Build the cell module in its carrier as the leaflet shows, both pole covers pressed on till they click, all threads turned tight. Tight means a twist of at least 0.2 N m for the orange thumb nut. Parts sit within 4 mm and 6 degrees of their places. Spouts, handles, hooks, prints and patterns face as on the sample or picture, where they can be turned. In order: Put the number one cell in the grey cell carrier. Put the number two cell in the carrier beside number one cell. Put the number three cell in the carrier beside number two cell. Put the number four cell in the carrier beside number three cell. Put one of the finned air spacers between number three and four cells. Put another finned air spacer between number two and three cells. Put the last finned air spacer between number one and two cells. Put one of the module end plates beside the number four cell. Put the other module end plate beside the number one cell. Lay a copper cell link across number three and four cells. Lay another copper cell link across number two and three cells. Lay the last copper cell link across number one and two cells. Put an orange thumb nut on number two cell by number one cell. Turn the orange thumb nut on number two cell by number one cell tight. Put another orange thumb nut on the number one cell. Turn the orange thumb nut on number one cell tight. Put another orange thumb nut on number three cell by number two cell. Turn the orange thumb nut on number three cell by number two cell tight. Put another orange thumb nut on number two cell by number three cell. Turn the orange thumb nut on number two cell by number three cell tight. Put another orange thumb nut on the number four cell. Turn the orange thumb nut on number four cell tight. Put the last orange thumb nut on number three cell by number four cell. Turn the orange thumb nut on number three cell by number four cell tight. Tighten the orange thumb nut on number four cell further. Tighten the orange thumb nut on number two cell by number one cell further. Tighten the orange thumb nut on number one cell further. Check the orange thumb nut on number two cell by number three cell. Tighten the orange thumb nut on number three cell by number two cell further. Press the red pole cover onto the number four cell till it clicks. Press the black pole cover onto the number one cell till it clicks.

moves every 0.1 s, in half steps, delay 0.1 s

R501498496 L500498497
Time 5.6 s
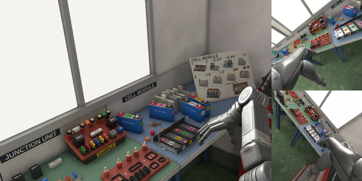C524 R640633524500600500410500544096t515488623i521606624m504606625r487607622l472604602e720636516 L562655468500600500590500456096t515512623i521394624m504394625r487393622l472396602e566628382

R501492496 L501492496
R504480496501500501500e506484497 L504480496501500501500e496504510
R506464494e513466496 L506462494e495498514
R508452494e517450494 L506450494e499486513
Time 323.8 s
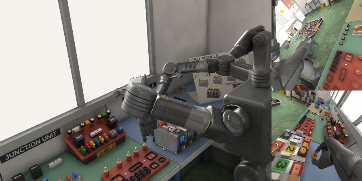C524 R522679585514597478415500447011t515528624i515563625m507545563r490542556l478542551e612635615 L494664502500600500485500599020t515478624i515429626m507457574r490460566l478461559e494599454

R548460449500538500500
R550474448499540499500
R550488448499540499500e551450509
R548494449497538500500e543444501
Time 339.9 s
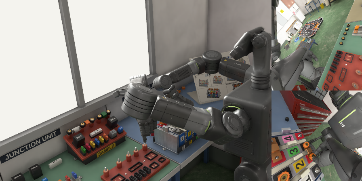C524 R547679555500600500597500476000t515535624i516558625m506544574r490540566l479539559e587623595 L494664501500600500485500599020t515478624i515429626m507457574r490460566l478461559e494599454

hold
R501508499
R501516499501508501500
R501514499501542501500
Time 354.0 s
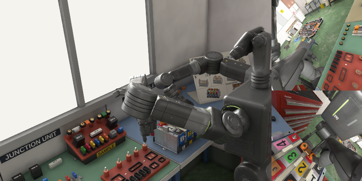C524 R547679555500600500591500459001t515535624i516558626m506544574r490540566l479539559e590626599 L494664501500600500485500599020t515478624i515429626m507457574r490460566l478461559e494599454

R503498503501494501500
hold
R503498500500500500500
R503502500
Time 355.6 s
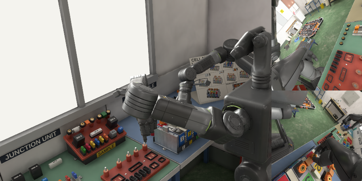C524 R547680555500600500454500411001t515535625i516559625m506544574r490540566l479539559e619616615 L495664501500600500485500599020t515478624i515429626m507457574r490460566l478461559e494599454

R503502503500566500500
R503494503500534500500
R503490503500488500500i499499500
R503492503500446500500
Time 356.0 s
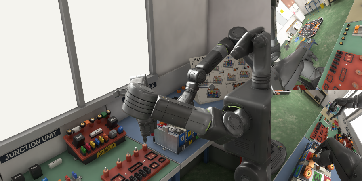C524 R547680555500600500425501434001t515536624i516559625m506544574r490540566l479539559e624600610 L494664501500600500485500599020t515478624i515429626m507457574r490460566l478461559e494599454

R503496503500418500500i500499500e472604531
R501498501500400500500e450590511
R501498499500388500500e429570490
R503498497500382500500
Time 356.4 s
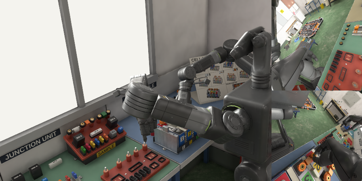C524 R547679555500600501474501403000t515536624i516558625m506544574r490540566l479539559e619617615 L495664502500600500485500599020t515478624i515429626m507457574r490460566l478461559e494599454

R503498497500380500500e409536458
R503500500500380500500e408518447
R503500500500380500500
R503498500501380499500e417504434
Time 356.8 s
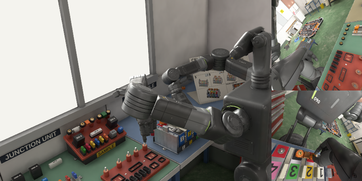C524 R547679555500600499553500415000t515536624i516558625m506544574r490540566l479539559e602625608 L494664501500600500485500599020t515478624i515429626m507457574r490460566l478461559e494599454

R503498500503388500500
R504498501503426500500
hold
hold
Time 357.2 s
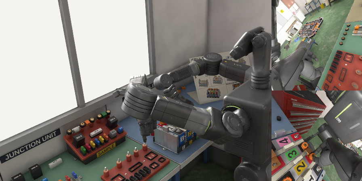C524 R547679555500600499593500463000t515536624i516558625m506544574r490540566l479539559e589627598 L494664501500600500485500599020t515478624i515429626m507457574r490460566l478461559e494599454

R503498503501500501500
hold
R501504499
R501512499e497502497
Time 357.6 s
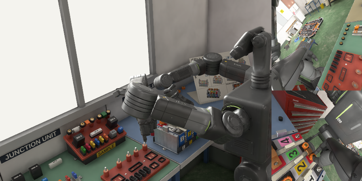C524 R547679555500600500593500463000t515536624i516558625m506544574r490540566l479539559e589626598 L495664502500600500485500599020t515478624i515429626m507457574r490460566l478461559e494599454

R503516500500524500500e508504510
R503510503501568501500i500501500e534502534
R502508504501604501500e561502555
R502508504500620500500t501500500e574500561
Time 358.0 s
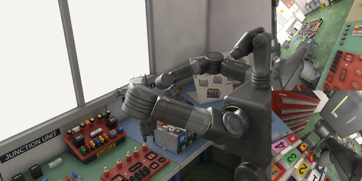C524 R547680555500600501579501439000t514536624i516558625m506544574r490540566l479539559e591626600 L495664501500600500485500599020t515478624i515429626m507457574r490460566l478461559e494599454

R502508504500622500500e587496562
R503508503500622500500t502499500e594488557
R503508503500622500500e595472547
R503508503500622500500e587456532
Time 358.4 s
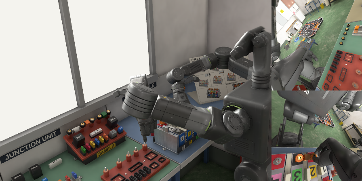C524 R547680555500600501509501400000t515536624i516559625m506544574r490540566l479539559e607624612 L495664501500600500485500599020t515478624i515429626m507457574r490460566l478461559e494599454

R503508503500614500500t501499500e574436516
R504508504500600500500e554420497
R503508503500588500500e531398474
R504502504500564500500i500499501e515406465
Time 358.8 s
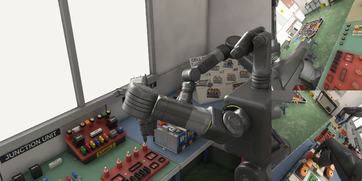C524 R547681555501600500439501421001t515535624i516559625m506544574r490540566l479539559e622612615 L495664501500600500485500599020t515478624i515429626m507457574r490460566l478461559e494599454

R506494503500534500500
R503490503500490500500
R503492503500448500500
R502496504500420500500i500500499e476602532
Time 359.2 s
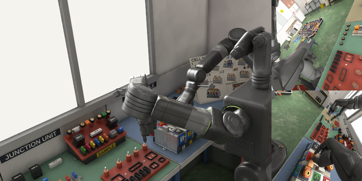C524 R547679555501600501430501429001t516535624i516558626m506544574r490540566l479539559e624602612 L495664501500600500485500599020t515478624i515429626m507457574r490460566l478461559e494599454

R503498503500402500500t499500500
R501498499500390500500e430570491
R503500497499382499500
R503498497500380500500e404536457
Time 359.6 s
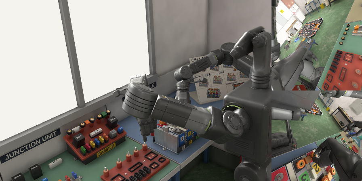C524 R547679556500600501491501400001t515535624i516558625m506544574r490540566l479539559e616621615 L495664502500600500485500599020t515478624i515429626m507457574r490460566l478461559e494599454

R503498497500382500500e409518448
R503498500501380501500
R503500500500380500500e416508435
R504500501501386501500
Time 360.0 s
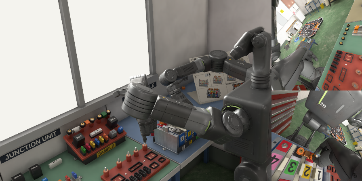C524 R547679555500600500567500425001t515535624i516558625m506544574r490540566l479539559e598626606 L494664501500600500485500599020t515478624i515429626m507457574r490460566l478461559e494599454

R503498500503422500500e458492457
R504498501503464500500
R503498503
hold
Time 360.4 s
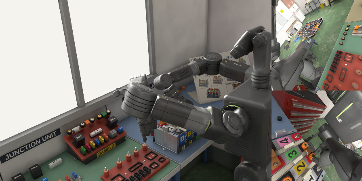C524 R547679555500600500593500462001t515535624i516558625m506544574r490540566l479539559e589626598 L494664501500600500485500599020t515478624i515429626m507457574r490460566l478461559e494598454

hold
hold
R503506500
R503514500501508501500
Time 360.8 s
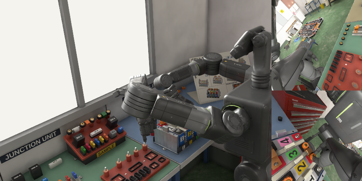C524 R547679555500600500593500462001t515535624i516558625m506544574r490540566l479539559e589626597 L494664502500600500485500599020t515478624i515429626m507457574r490460566l478461559e494599454

R503514500501546501500
R501510501501590501500e549506547
R500510503500614500500e570502560
R500510503500620500500e580496561
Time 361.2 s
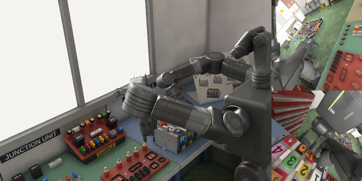C524 R548680555500600501571501430001t515535624i516557625m506544574r490540566l479539559e593627602 L495664501500600500485500599020t515478624i515429626m507457574r490460566l478461559e494599454

R500510503500622500500i499502501e589492559
R500510503500622500500e593480552
R500510503501622501500e593464540 Le501498499
R500510506501620501500e583440524
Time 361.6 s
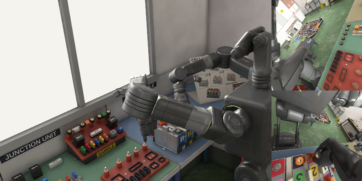C524 R547680555501600500496501400001t515535624i516558625m506544574r490540566l479539559e610624613 L495664501500600500485500599020t515478624i515429626m507457574r490460566l478461559e494599454

R502510504499604501500i499502501e564428507
R502510504499592501500e543412488
R503510503500578500500
R504500504501550499500
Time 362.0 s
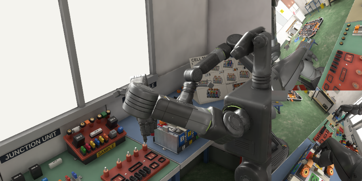C524 R547680555500600500433500426001t515535624i516558626m506544574r490540566l479539559e623610615 L495664501500600500485500599020t515478624i515429626m507457574r490460566l478461559e494599454

R504494504501516499500i499503501
R502492504500472500500
R501494501500438500500i500500499
R503498503500416500500i500498499e469594523
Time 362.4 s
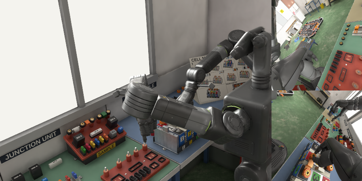C524 R547679555500600500432501427002t515535624i515560627m506544574r490540566l479539559e624605613 L494664501500600500485500599020t515478624i515429626m507457574r490460566l478461559e494599454

R503498500500400500500
R501498499500388500500e423566484
R501498499500382500500
R503498497500380500500e408528455
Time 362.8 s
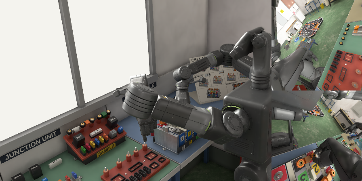C524 R547679555500600501495501400001t515535624i516558626m506544574r490540566l479539559e615622615 L495664502500600500485500599020t515478624i515429626m507457574r490460566l478461559e495599454

R504500498500380500500
R503498500500380500500e409508437
R503500500500380500500
R503498500503394500500e433496440
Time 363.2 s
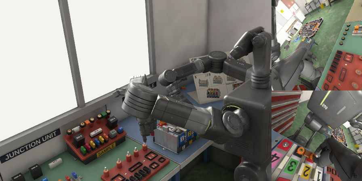C524 R547679555500600499570499429001t515535624i516558626m506544574r490540566l479539559e597627605 L494664501500600500485500599020t515478624i515429626m507457574r490460566l478461559e495599454

R503498500503436500500
hold
hold
R503498503501500501500
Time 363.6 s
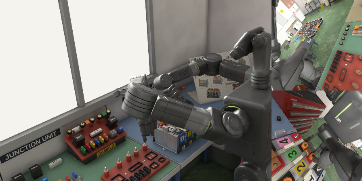C524 R547679555500600500592500461001t515535624i516558626m506544574r490540566l479539559e589627598 L495664501500600500485500599020t515478624i515429626m507457574r490460566l478461559e495599454

hold
R503504500
R503514500500502500500
R504514501500534500500e515508516
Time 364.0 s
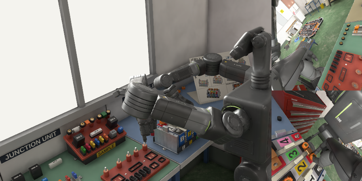C524 R547680555500600500592500461001t515535624i516558626m506544574r490540566l479539559e589627598 L494664502500600500485500599020t515478624i515429626m507457574r490460566l478461559e495599454

R501508501501578501500e539504538
R501508501501610501500e561502555
R501508501500620500500t501501500e578502562
R500508503500620500500e587492559
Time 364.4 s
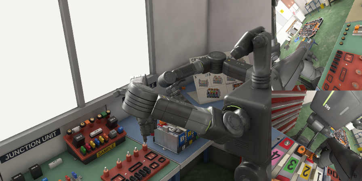C524 R547681555500600501559501419001t514535624i516558625m506544574r490540566l479539559e596627604 L495664501500600500485500599020t515478624i515429626m507457574r490460566l478461559e495599454

R500508503500620500500e591480552
R502508504501622501500e594470545
R502508504501622501500e588450531 Le500500500
R502508504499610501500e570432512
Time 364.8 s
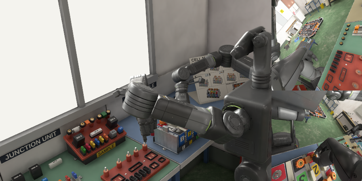C524 R547681555501600501481501402000t515536624i516559626m506544574r490540566l479539559e613623614 L495664501500600500485500599020t515478624i515429626m507457574r490460566l478461559e495599454

R502508504499596501500
R502508504500584500500
R504502504500558500500
R504492504t499500500
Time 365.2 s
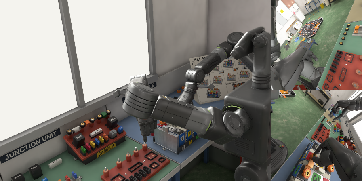C524 R547681555500600500426500433001t516536624i516558625m506544574r490540566l479539559e623607614 L495664501500600500485500599020t515478624i515429626m507457574r490460566l478461559e495599454

R503490503501484499500e502532515
R501492501500446500500e492608539
R503498503500420500500e474644535
R503500503500400500500
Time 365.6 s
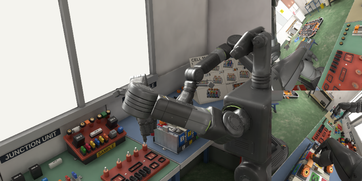C524 R547680555501600500439501421001t515536624i516558626m506544574r490540566l479539559e624611616 L495664502500600500485500599020t515478624i515429626m507457574r490460566l478461559e495599454

R501498501500388500500
R503496497500380500500e410544465
R503498497500380500500
R503498497500380500500e404510443
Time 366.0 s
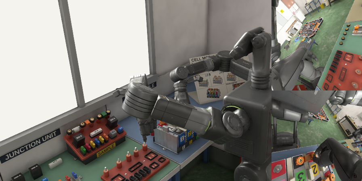C524 R547679555500600501511501401001t515536624i516558626m506544574r490540566l479539559e612630615 L494664502500600500485500599020t515478624i515429626m507457574r490460566l478461559e495599454

R503500500500382500500e410492438
R503498500501382501500e419482435
R503498500503388500500e429478436
R503498500503426500500
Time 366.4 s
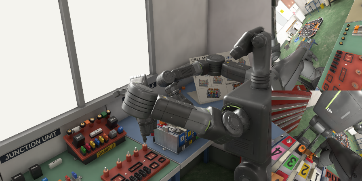C524 R547679555499600499580500440001t515536624i516558626m506544574r490540566l479539559e594631604 L494664502500600500485500599020t515478624i515429626m507457574r490460566l478461559e495599454

Re481488480
hold
hold
R503500500500500500500
